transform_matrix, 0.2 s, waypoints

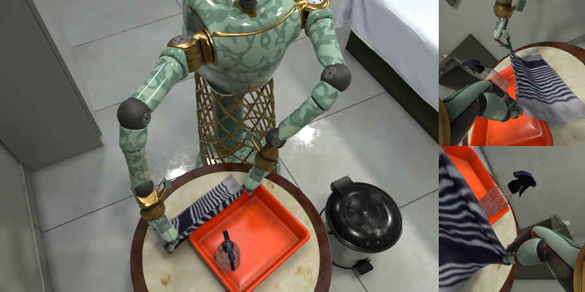R 387 -406 609, 10 -19 -98, 96 26 4, 0, tips 13 36 105, 18 44 106, 3 40 106. L 332 -126 615, -12 3 -99, -56 82 9, 0, tips 15 -35 105, 17 -45 106, 4 -37 105. Camera 768 -386 1607, -52 20 -83, 42 91 -4
right matrix: -0.250 0.964 0.095 0.387 0.947 0.264 -0.185 -0.406 -0.204 0.044 -0.978 0.609; gripper: 0.000; thumb: 0.013 0.036 0.105; index: 0.018 0.044 0.106; middle: 0.003 0.040 0.106
left matrix: -0.817 -0.564 -0.123 0.332 -0.570 0.821 0.025 -0.126 0.086 0.091 -0.992 0.615; gripper: 0.000; thumb: 0.015 -0.035 0.105; index: 0.017 -0.045 0.106; middle: 0.004 -0.037 0.105

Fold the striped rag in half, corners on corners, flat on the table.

right matrix: -0.251 0.961 0.118 0.372 0.946 0.270 -0.181 -0.410 -0.206 0.066 -0.976 0.609; gripper: 0.001; thumb: 0.014 0.049 0.101; index: 0.017 0.035 0.103; middle: 0.004 0.035 0.103
left matrix: -0.817 -0.564 -0.123 0.310 -0.570 0.821 0.024 -0.131 0.087 0.090 -0.992 0.617; thumb: 0.014 -0.048 0.100; index: 0.016 -0.033 0.102; middle: 0.004 -0.034 0.104
